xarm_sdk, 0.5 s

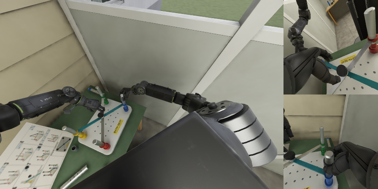R 519 -97 238, -8 61 -79, 99 12 0, 27, tips 13 17 104, 20 55 105, 6 57 105, -8 36 47, -18 35 43. L 493 92 247, -1 0 -100, 51 86 0, 56, tips 13 -5 104, 20 -74 106, 5 -74 105, -9 -34 55, -18 -32 50. Base. Camera 117 -36 834, 49 -28 -82, -49 -87 0
right.set_servo_cartesian([518.7, -96.7, 238.1, -180.0, -38.1, 97.0])
right.set_gripper_position(281)
right.move_thumb(12.7, 16.8, 104.4)
right.move_index(19.6, 55.2, 105.3)
right.move_middle(5.7, 56.9, 105.3)
right.move_ring(-8.1, 35.8, 46.7)
right.move_little(-18.2, 35.0, 42.6)
left.set_servo_cartesian([493.4, 91.9, 246.9, -179.8, -0.3, 149.5])
left.set_gripper_position(594)
left.move_thumb(12.7, -4.8, 104.3)
left.move_index(20.1, -73.5, 105.7)
left.move_middle(5.0, -73.8, 105.4)
left.move_ring(-8.5, -33.9, 55.5)
left.move_little(-18.2, -32.5, 49.7)
base.move(0.0, 0.0, 0.0)

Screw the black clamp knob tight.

right.set_servo_cartesian([519.2, -96.4, 186.6, -180.1, -38.0, 96.9])
right.set_gripper_position(122)
right.move_thumb(13.7, 36.8, 99.4)
right.move_index(18.6, 47.2, 103.3)
right.move_middle(5.7, 46.9, 101.3)
right.move_ring(-8.1, 35.9, 46.4)
right.move_little(-17.7, 34.3, 43.2)
left.set_servo_cartesian([493.3, 92.0, 246.9, -179.8, -0.3, 149.5])
left.set_gripper_position(592)
left.move_thumb(13.0, -4.1, 104.2)
left.move_index(20.2, -73.3, 105.7)
left.move_middle(5.1, -74.4, 105.3)
left.move_ring(-8.6, -34.0, 55.1)
left.move_little(-17.5, -32.3, 49.4)
